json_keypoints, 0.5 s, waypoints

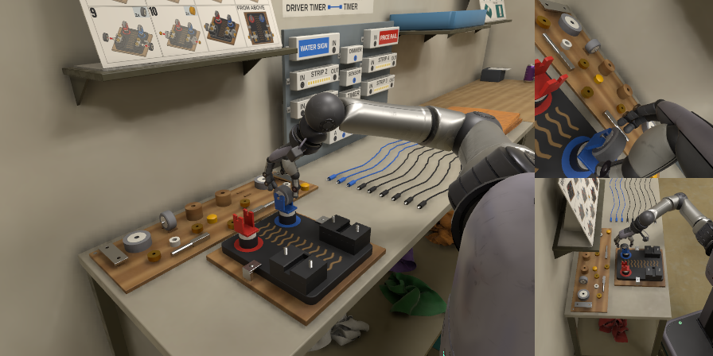R 430 -334 96, 0 -2 -100, 94 -34 0, 50, tips 12 7 105, 19 70 105, 5 70 105, -8 35 49. Base. Camera 173 306 426, 38 -83 -40, -92 -40 -5
{"arm": {"points": [430.1, -331.2, 216.1, 396.5, -322.0, 96.0, 462.7, -346.0, 96.3], "thumb": [12.2, 6.9, 104.6], "index": [19.4, 69.8, 105.4], "middle": [4.6, 70.0, 105.3], "ring": [-8.2, 34.9, 48.9]}, "base": [0.0, 0.0, 0.000]}

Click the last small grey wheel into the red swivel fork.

{"arm": {"points": [431.3, -331.4, 243.3, 396.4, -321.7, 123.2, 465.0, -346.6, 123.4], "thumb": [12.3, 6.3, 104.6], "index": [19.4, 71.1, 105.4], "middle": [5.4, 71.8, 105.2], "ring": [-8.2, 33.8, 55.2]}, "base": [0.0, 0.1, 0.000]}
